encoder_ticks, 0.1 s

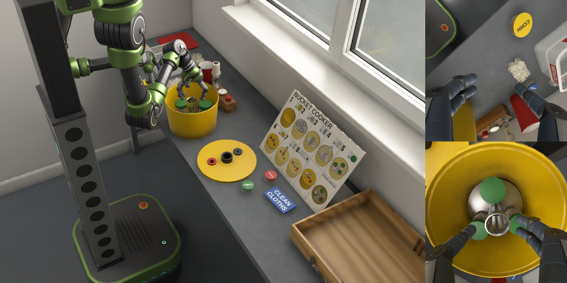R joints -45 3 104 -38 -98 -108, 414 20 963, -3 2 -100, -80 59 3, 68, tips 0 -43 146, 12 41 147, -12 41 147. L joints -3 -35 121 -48 -47 -105, 359 279 917, 34 7 -94, 64 71 28, 65, tips 0 41 145, 12 -40 147, -12 -40 147. Torso joints 754. Base. Camera -252 -1405 2152, 35 65 -68, 88 -48 -1
1541,2083,3232,1615,932,824,68,0,-43,146,12,41,147,-12,41,147,2014,1653,3426,1503,1510,851,65,0,41,145,12,-40,147,-12,-40,147,754,0,0,2048

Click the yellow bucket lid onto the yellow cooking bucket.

1541,2083,3196,1624,971,825,68,0,-44,146,12,42,147,-12,41,146,2013,1653,3426,1502,1509,852,65,0,41,145,12,-40,147,-12,-40,147,754,0,0,2048
